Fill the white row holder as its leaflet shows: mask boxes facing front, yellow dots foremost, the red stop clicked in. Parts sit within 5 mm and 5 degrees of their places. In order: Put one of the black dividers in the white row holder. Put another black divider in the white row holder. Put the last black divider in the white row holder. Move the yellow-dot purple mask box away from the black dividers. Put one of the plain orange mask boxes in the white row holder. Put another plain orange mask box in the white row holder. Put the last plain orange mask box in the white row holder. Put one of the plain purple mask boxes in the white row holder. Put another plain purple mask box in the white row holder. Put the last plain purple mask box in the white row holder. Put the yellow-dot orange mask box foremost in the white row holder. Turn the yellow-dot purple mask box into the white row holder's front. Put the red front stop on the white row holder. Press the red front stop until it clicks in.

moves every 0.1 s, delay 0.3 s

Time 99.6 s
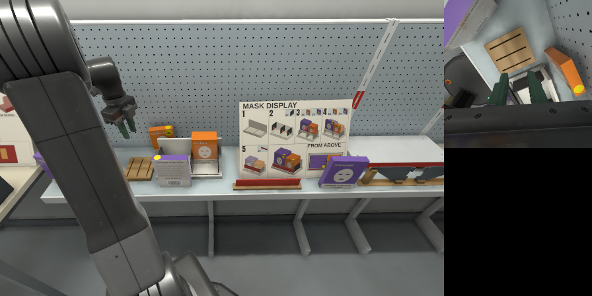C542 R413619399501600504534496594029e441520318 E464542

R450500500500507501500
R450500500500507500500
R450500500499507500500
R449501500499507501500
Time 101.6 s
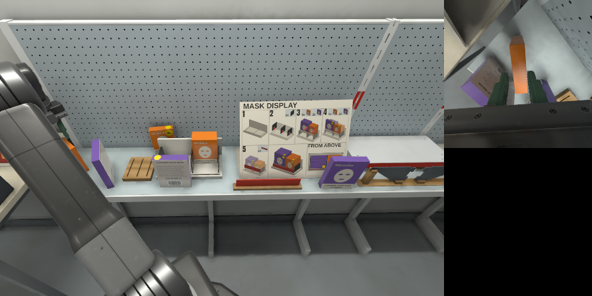C542 R351626400500600500561500579039e406544329 E464542

R501516499
R501515499
R501509499
hold
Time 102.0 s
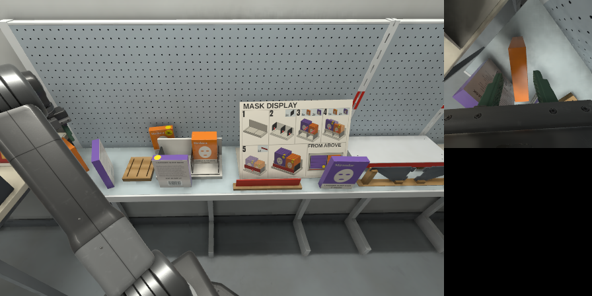C542 R351632400500600500561500579047e405545329 E464542

hold
hold
hold
R501499500
R502499500
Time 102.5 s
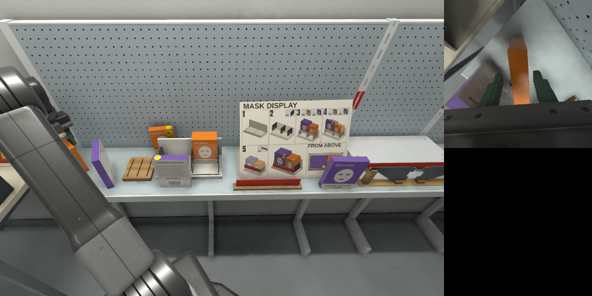C542 R351636400500600500561500579047e404546330 E464542

R502499501
R502499500
hold
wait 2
R501499500500500500460
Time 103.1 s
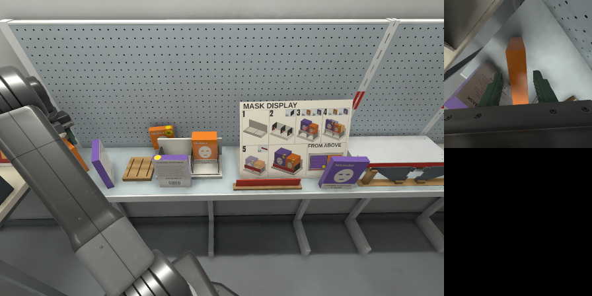C542 R351636400500600500561500579047e404546330 E464542

R501499500500500500460
R501499500500500500460
R500499499500500500460
R500499499500500500475
hold
R501493499
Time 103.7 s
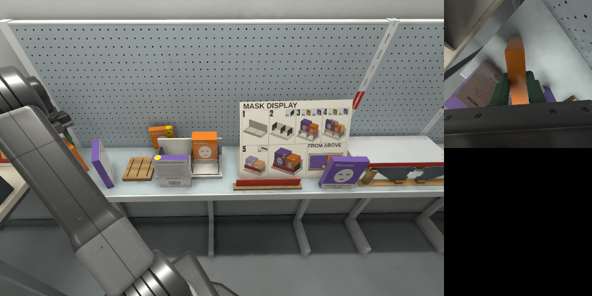C542 R351636400500600500561500579024e404546330 E464542

R501482499
R501467500
R501454500
R501447500
